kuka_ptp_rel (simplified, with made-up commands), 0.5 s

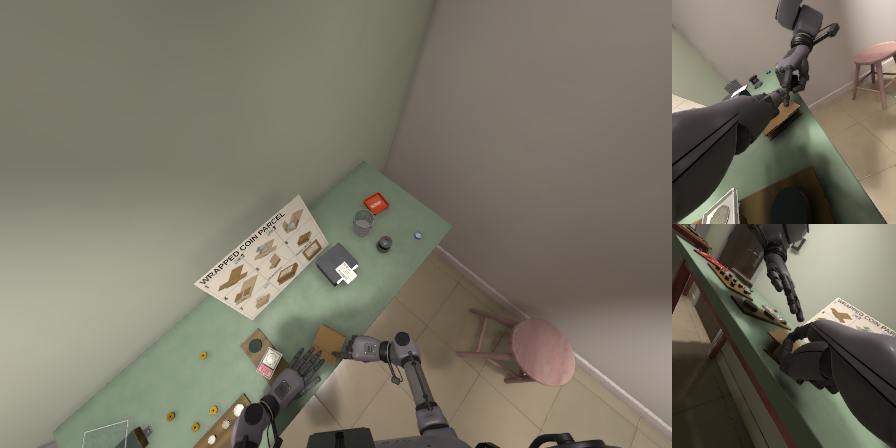R joints -27 -2 82 72 -67 -120, 126 -47 868, 8 45 -89, 16 88 46, 0, tips 33 78 94, 26 110 122, 5 40 64, -11 38 58, -27 36 55. L joints -51 0 104 67 -41 -94, 58 124 902, 6 -21 -98, -67 71 -20, 30, tips 55 -104 74, 30 -143 97, 5 -154 102, -20 -145 98, -44 -122 85. Torso joints 744. Base. Camera 219 -6 1834, 40 -4 -91, -9 -100 0

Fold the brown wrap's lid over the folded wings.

R: PTP_REL {A1 0.10, A2 -0.13, A3 -0.48, A4 -0.15, A5 0.69, A6 -0.11}
L: PTP_REL {A1 12.66, A2 -5.22, A3 1.62, A4 -12.70, A5 -20.97, A6 29.66}
L: GRIP(29.5)
